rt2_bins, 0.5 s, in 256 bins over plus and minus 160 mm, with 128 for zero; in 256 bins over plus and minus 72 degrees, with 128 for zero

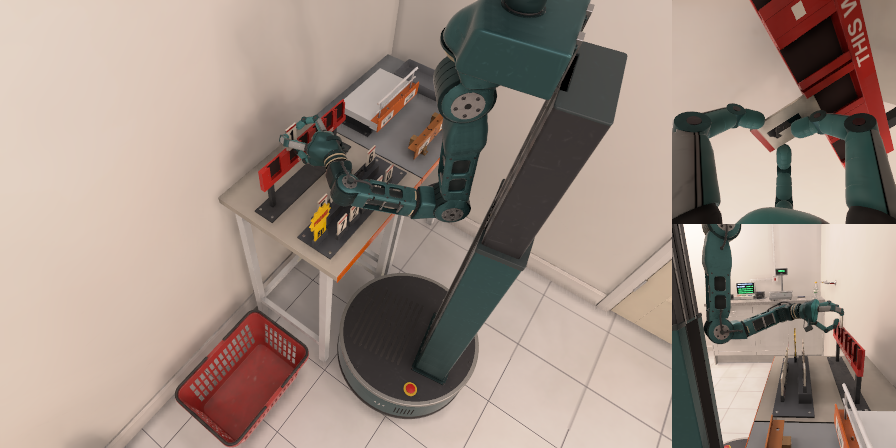R 486 -15 223, 97 -19 -18, 8 88 -47, 36, tips 0 -32 137, 15 9 132, -25 14 137. Base. Camera -11 757 1086, 24 -53 -81, -89 -45 3

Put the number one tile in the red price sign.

0 128 128 112 128 128 128 218 128 128 128 128 128 128 127 128 128 128 128 128
